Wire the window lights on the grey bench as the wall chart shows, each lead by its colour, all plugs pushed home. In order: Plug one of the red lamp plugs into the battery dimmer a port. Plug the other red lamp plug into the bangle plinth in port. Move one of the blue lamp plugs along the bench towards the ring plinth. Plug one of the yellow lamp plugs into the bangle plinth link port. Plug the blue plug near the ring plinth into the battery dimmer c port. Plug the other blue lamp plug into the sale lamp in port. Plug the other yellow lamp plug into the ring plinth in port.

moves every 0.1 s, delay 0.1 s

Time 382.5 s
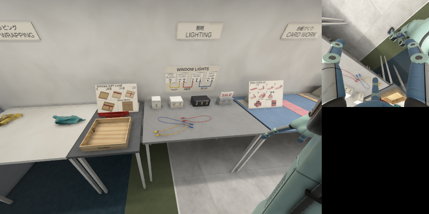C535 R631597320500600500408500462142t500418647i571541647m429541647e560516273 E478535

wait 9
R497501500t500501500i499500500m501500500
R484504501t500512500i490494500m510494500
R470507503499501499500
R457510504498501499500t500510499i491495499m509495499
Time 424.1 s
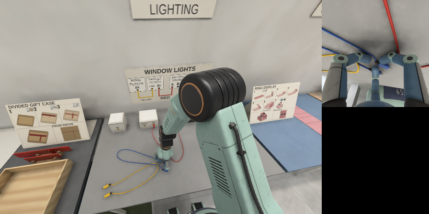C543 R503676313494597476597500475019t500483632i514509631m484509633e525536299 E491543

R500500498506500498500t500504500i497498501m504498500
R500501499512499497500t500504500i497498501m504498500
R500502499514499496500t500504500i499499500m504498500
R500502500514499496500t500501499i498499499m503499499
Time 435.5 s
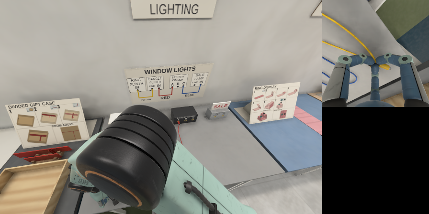C543 R437669276500600500411500454005t500489632i510505632m490504633e491538268 E491543

R522478509500517500500
R532475513500523501500
R538477515500526501500
R541479516499527501500
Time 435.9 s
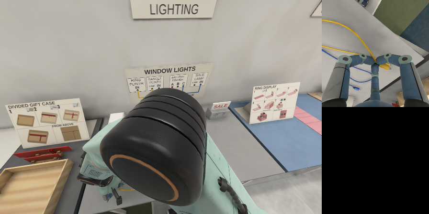C543 R447660281498600500402498479005t500489632i510505632m490504633e500531269 E491543

R542480517500526500500m504499498
R543481518500526500500t500502499i497499498
R542483518500526500500i496499498m505498497
R543483519500527500500i496498498
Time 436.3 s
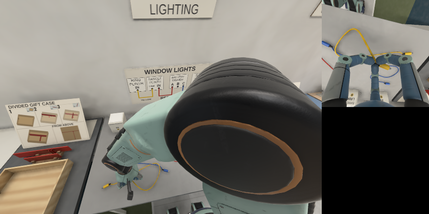C543 R466651289497600500402497520005t500490632i510505632m491504633e516521269 E491543

R543483519500527500500t500502499
R544483519501527500500m505498497
R543484519501526500500i495498497
R542485520501526500500t500502499
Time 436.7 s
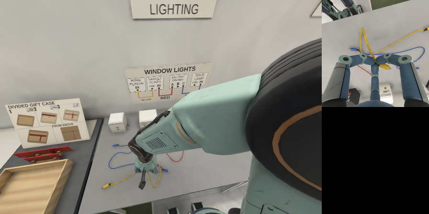C543 R485644297496600502418495557004t500490632i510504632m491504632e532515265 E491543

R542485521501527499500
R543485522501527499500
R543486522501527499500
R543487523501527499500
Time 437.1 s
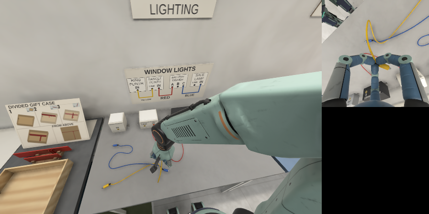C543 R504637307496600504448494585004t500490632i509504632m491504632e544512259 E491543

R542487524501525499500
R541487525501519499500
R541488527501512499500
R539490528
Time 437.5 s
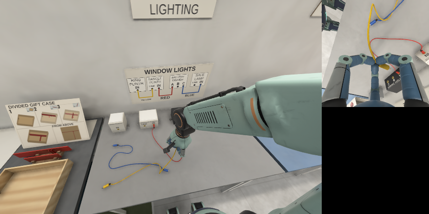C543 R522631317498600506479494598004t500490632i509504632m491504632e549510254 E491543

R538491531500501499500
R535494535
R529498539
R512506541
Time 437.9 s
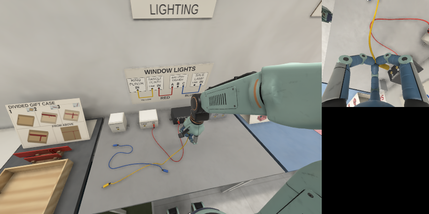C543 R538628331498600506482494598004t500490632i509504632m491504632e548511259 E491543

R494514541
R476520534
R464522524
R459522516
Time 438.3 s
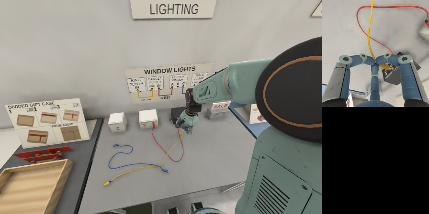C543 R533635347499600505482495598004t500490632i509504632m491504632e546517275 E491543

R457523513
R455523511
R454523509
R455522507
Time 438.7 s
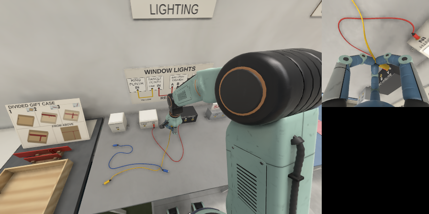C543 R514645352499600506482494598004t500490632i509504632m491504632e538523286 E491543

R455521506
R455522506
R456522506
R455523506
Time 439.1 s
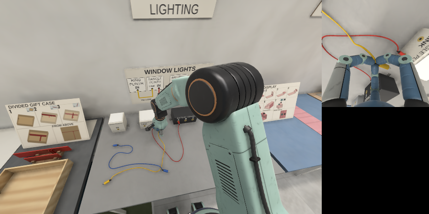C543 R495654355499600506482494598004t500490632i509504632m491504632e528531295 E491543

R455523507
R458523509
R463521510i496499498
R472519511
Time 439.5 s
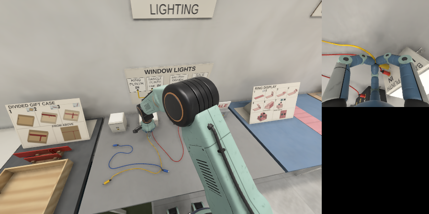C543 R476664358499600506481494598004t500490632i509504632m491504632e516542301 E491543

R483514512i495498497
R492508508i496499498
Rm504499498
Rt500501499i497499498
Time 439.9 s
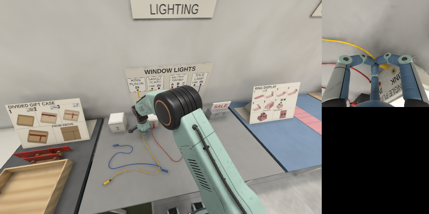C543 R469669362499600506481494598004t500490632i509504632m491504632e510551305 E491543

R500499500501500500500
Ri497499499
hold
hold
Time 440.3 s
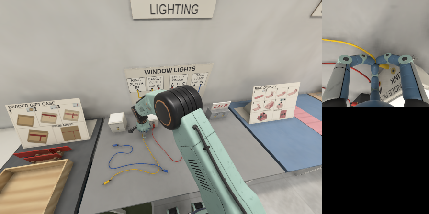C543 R469669362499600507481493598005t500490632i510505632m491504633e510551305 E491543

R502501503503500501500
R503502506506500501500
R502501506
R500500505502500500500
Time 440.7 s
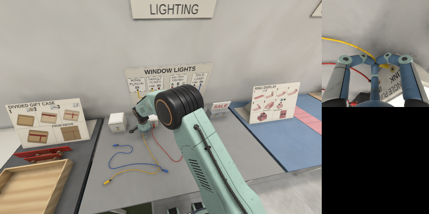C543 R470670364498599512481488598005t500490632i510504632m491504633e511550305 E491543

R499500506
R499500507
R499501507
R499500509
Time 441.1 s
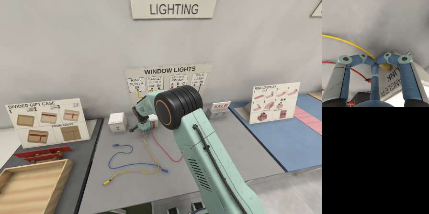C543 R469670367498599512481487597004t500490632i510504632m491503632e511551306 E491543

R498499511
R498499512
R498499512t500503499i496501498
R499498511t500505498m505503498
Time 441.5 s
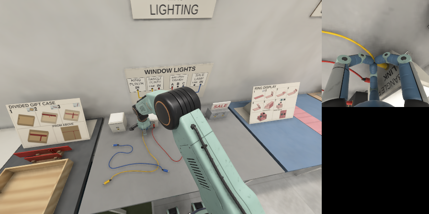C543 R469670370498599512481487597005t500488632i510501632m491500632e510553308 E491543

R499499509i495502497m505502498
hold
R499499505i495502498
R500500502
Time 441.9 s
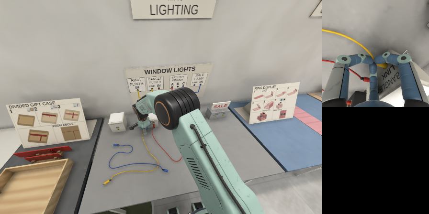C543 R469669371498599512481488597005t500487633i510501631m491499631e510554308 E491543

R500500502
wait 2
R500500502t500504498i497501498m503501498
R500500501t500499499i501504500m498504500
R500499500t500494500i506507501m493507501
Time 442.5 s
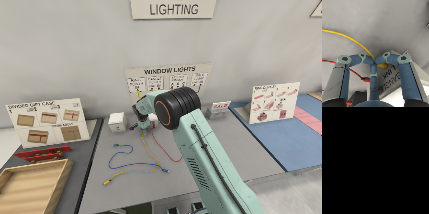C543 R469669370498599513481487597005t500488633i510502632m491500632e510553307 E491543

R501497500t500493500i508508501m492508501
R501492499t500493500i507507501m493508501
R501487497t500497500m495507501
R501481491i501501500
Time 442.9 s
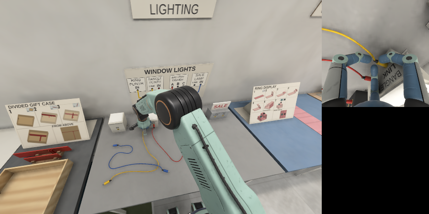C543 R469668369498599513482487597021t500481633i516509632m484507632e511552306 E491543

R500476484499499500500m499502500
R495475476499493501500m501499500
R488478471498485501500
R480484472497477501500
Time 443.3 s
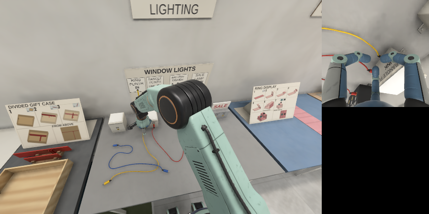C543 R468658362496599512477487597026t500480633i518510632m481511633e513543300 E491543

R474491477496472501500
R469496481495469501500
R466499484495469501500
R465501487495469501500
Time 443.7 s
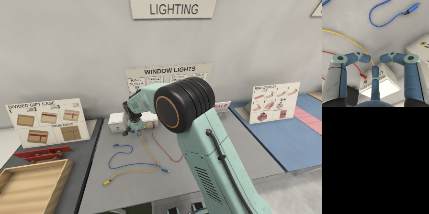C543 R458653351492600505441491581025t500480633i518510632m482510633e511541296 E491543

R465501490495470500500
R464502492496470499500
R463504493496470499500
R464505494496471499500
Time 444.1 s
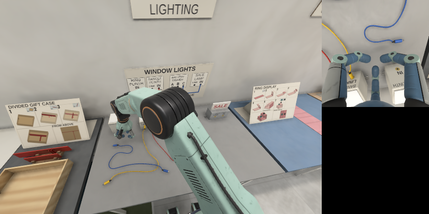C543 R442654346493600494411496545025t500480633i518510632m482510633e502549297 E491543

R467505495496472499500
R472506497497478499500
R479506498499485499500
R489504499500492500500
